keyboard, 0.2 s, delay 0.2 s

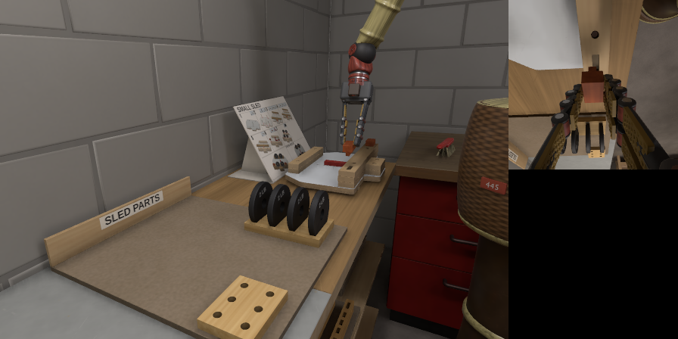R 294 221 1010, -18 92 -34, 88 -1 -48, 29. Base. Camera 390, -1 29 96, 100 3 0

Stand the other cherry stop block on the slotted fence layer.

> a1 f5 s1 x28
